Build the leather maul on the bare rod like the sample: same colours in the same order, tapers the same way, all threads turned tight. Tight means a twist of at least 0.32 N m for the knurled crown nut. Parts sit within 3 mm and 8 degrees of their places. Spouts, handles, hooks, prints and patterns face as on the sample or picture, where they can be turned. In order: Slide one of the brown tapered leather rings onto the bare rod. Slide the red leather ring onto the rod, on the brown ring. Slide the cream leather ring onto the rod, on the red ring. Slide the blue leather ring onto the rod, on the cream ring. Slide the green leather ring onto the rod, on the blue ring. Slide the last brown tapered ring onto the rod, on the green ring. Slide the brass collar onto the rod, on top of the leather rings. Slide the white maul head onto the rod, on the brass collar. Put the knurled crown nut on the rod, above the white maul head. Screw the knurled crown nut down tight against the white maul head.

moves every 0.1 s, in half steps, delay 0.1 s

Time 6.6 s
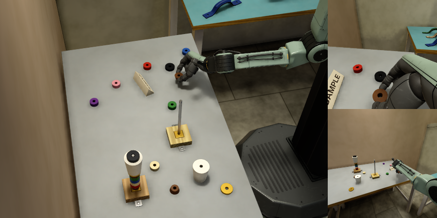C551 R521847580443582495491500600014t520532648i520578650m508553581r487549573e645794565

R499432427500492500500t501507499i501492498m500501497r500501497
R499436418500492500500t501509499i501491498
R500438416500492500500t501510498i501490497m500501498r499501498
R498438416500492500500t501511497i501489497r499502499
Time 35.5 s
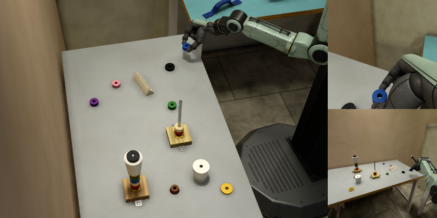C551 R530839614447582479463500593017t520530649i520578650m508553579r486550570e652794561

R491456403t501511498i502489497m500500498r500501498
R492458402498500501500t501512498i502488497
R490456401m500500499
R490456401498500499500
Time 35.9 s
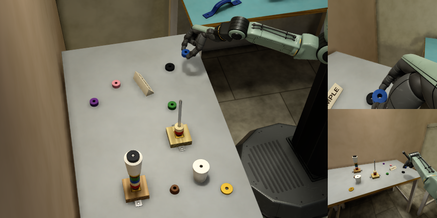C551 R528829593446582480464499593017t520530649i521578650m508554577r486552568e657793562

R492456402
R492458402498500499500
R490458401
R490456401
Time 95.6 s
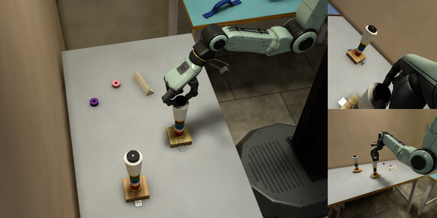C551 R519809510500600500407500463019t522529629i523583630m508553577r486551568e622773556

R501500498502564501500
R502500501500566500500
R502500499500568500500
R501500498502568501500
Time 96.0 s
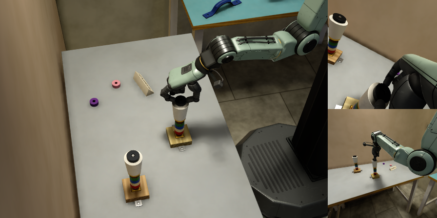C551 R519809510500600499401500511020t522529629i523583630m508554575r486552567e623773553

R501500498502568501500
R502500499502568499500
R501500498502568499500
R501500498502568499500
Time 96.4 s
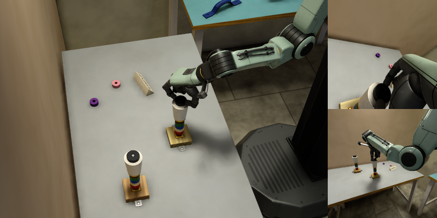C551 R519809509499600499419500559020t522529629i523583630m508554575r486552567e617770545

R501500498501570498500
R501500498501562498500t501503499i501496499
R501500498501548498500t500500501i500499500
R500500500501532498500t500499500i500501500
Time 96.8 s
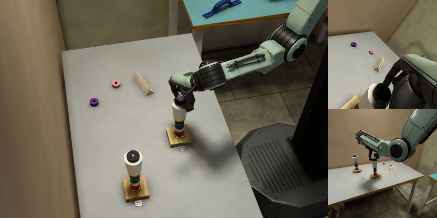C551 R519809509499600500455500589020t522529629i523583631m508554575r486552567e607764536

R500500500
Rt500499500i500501500
R502500501501500498500t500498500
Rt500494501i499505500m500500501r500500501
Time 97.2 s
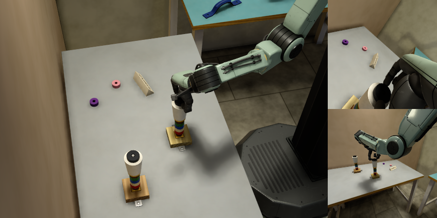C551 R520809509499600500464500593023t522528629i523585631m508554575r486552567e603762533

Rt500494500i499505499m500499506r500498506
Rt500497499m500499507
R498500499500490500500t500500499i500501500m500500507r500499506
R498500499500476500500t500501500m500500507r500499506
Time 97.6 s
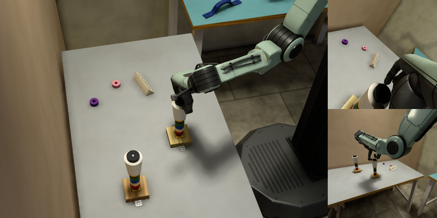C551 R520809509500600500464500593030t522522629i522590630m508553582r486550573e603762533

R499500502500458500500m500499506r500499506
R499500502500442500500m500499504
R501500502500434500500
R501500502499432502500m500500501
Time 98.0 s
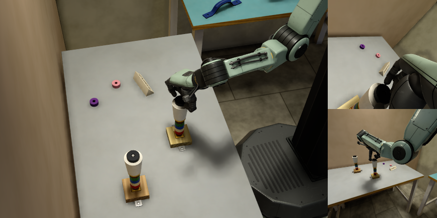C551 R519809509501600500433500575029t522523629i522590631m508552589r486549579e610766538

R499500502499432502500
R498500501500432500500
R498500501500432500500
R498500499498432501500
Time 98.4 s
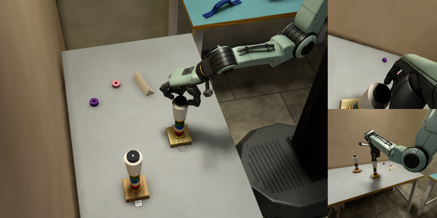C551 R519809510500600501407500538029t522523629i522590631m508552589r486549579e619771547

R498500499498434501500
R499500502498434499500
R498500499498436499500
R498500499498438499500
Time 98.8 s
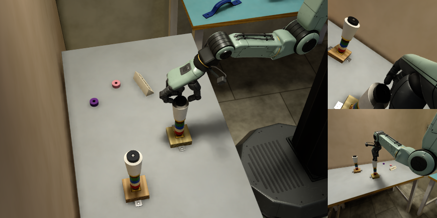C551 R519809510500600501402500481029t522523629i522590631m508552589r486549579e623773554

R498500499500438500500
R498500499500436500500
R498502499498434499500
R498500499498432499500
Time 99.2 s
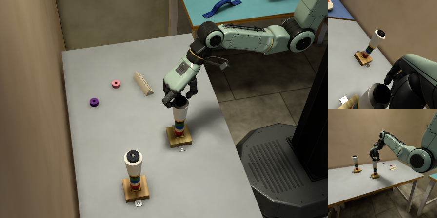C551 R518809509500600501422500438029t522523629i522590631m508552589r486549579e620773556

R498500499501432498500
R498500499501432498500
R501500498501432498500
R501500498501432498500
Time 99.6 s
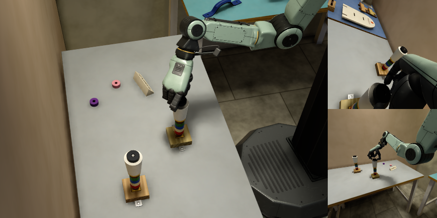C551 R518809509499600500463500407029t522523629i522590631m508552589r486549579e609769557

R499500498501432498500
R498500499501432498500
R500500500501436498500t500502500i500498500
R501500498501448498500t500504500i500496500
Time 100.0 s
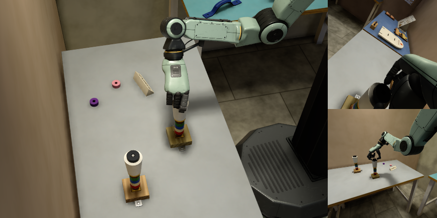C551 R518809509499600500514500401029t522523629i522590631m508552589r486549579e595762555

R501500498501460498500t500504500i500495500
R502498501500474500500t500505500i501495500
R500498500500488500500i501495500
R500500500500500500500t500503500i500499500
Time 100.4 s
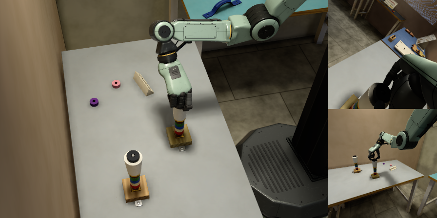C551 R518809508500600500539500408021t522528629i523584631m508552589r486549579e586756552

R500500500500512500500t500500499i500498499
R501500502500526500500t501503498i501495498m500500497r500500497
R499500502500542500500t501505498i501492497m500500496
R499500502500556500500t501506498m500500496r500500496
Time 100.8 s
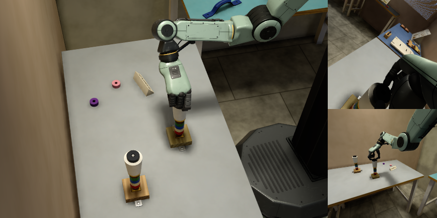C551 R518809508500600500527500404020t522528628i523583630m508553587r486549577e588758553

R501500502500564500500t501507498i501492497m500500496r500500497
R501500502500568500500i501492498m500500496r500500497
R501500502499570502500m500500496r500501497
R501500502499568502500m500500496r500501497
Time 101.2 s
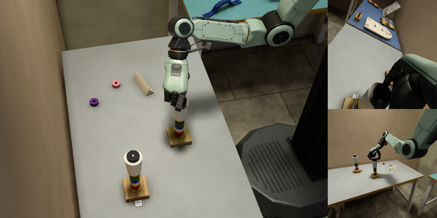C551 R518809509501600500478501402019t522529628i523582630m508553582r486549573e600766556

R502500501499568502500
R502500501500568500500m500500497r500501497
R502500501500568500500
R502500501501566502500t500506498m500501498r500501497
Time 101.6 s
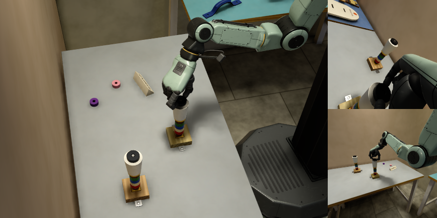C551 R518809509501600500432500426019t523529629i523583631m508553578r486550570e614771557

R502500501501564502500
R502500501502564501500
R502500501502564501500
R502500499502564501500
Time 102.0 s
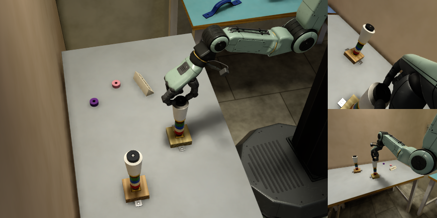C551 R519809510500600500406500467020t522529629i523583631m508554576r486551567e622773556

R502500499502564501500
R501500498502566501500
R501500498500568500500
R502500499500568500500
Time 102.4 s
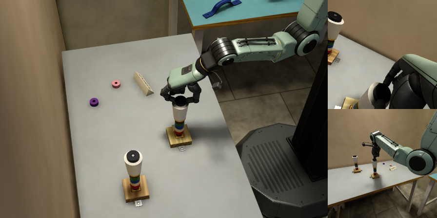C551 R519809510500600500401500516020t522529629i523582631m508554576r486551567e623773552

R501500498502568499500
R501500498502568499500
R501500498502568499500
R501500498501568498500
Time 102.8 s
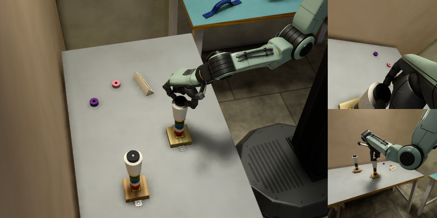C551 R519809509499600500422500563020t522529629i523582631m508554576r486551567e616770544

R501500498501568498500t501505499i501493498m500500499r500501500
R502500499501556498500t500502499i500497499m500500499r500501500
R502500499501542498500t500499500i500501500m500500501r500499500
R501500498501524498500m500500501r500499500
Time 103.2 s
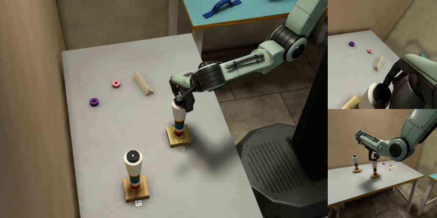C551 R520809509499600500458500591020t522529629i523583631m508554576r486552567e606764535

Rt500499500
Rt500499500i500501500
R500500500501500498500t500497500i500502500
Rt500493501i499506500m500499503r500499503
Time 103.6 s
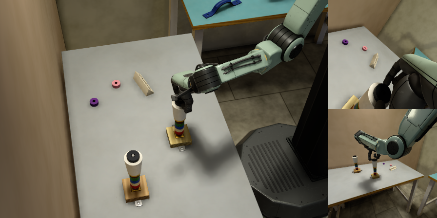C551 R520809509499600500464500593023t522527629i522585631m508554577r486551567e603762533

Rt500495500i499505499m500499507r500499506
R500500500500496500500t500499499m500499509r500497508
R499498502500484500500t500501499i500500499m500500507r500499507
R499498502500468500500i500499500m500500505r500500505
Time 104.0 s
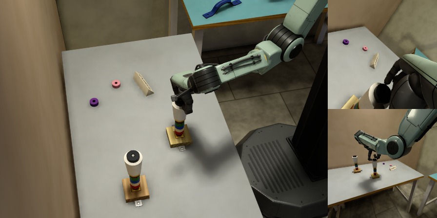C551 R519809509500600500462500592030t522523629i522590630m508552585r486548575e603762533

R501500502500450500500m500500503r500500503
R499500502500438500500r500500502
R499500502500432500500
R499500502500432500500m500500501
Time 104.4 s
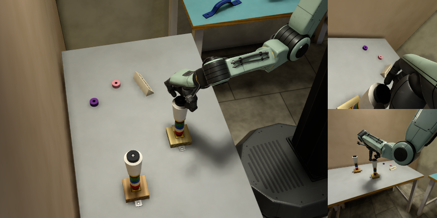C551 R519809509500600500429500570029t522523628i522589630m508552589r486548579e611767539

R499500502499432502500
R498500501498432501500
R498502501498432499500
R500502500498432499500
